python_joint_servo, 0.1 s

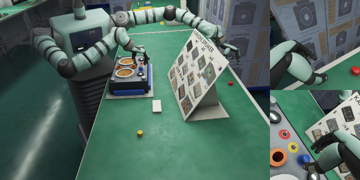R joints 88 10 -56 97 86 -89 49, 389 202 124, 0 1 -100, 26 97 1, 34, tips 13 16 104, 18 63 105, 4 63 105. L joints 67 90 -77 59 118 -27 53, 610 647 79, 45 -33 -83, -58 -81 0, 25, tips 13 -13 104, 13 -66 105, 5 -36 62. Torso joints 170. Base. Camera 1296 -245 612, -77 34 -54, 45 89 -9
right.servo_j([1.535, 0.168, -0.979, 1.693, 1.504, -1.556, 0.858])
right.gripper.move(0.034)
right.move_thumb(0.013, 0.016, 0.104)
right.move_index(0.018, 0.063, 0.105)
right.move_middle(0.004, 0.063, 0.105)
left.servo_j([1.167, 1.574, -1.346, 1.021, 2.066, -0.464, 0.922])
left.gripper.move(0.025)
left.move_thumb(0.013, -0.013, 0.104)
left.move_index(0.013, -0.066, 0.105)
left.move_middle(0.005, -0.036, 0.062)
torso.move(0.170)
base.move(0.000, 0.000, 0.000)

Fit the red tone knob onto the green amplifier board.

right.servo_j([1.536, 0.168, -0.979, 1.695, 1.504, -1.557, 0.861])
right.move_thumb(0.013, 0.016, 0.105)
left.servo_j([1.135, 1.444, -1.255, 0.912, 2.143, -0.481, 0.752])
left.move_index(0.013, -0.065, 0.105)
left.move_middle(0.005, -0.037, 0.063)
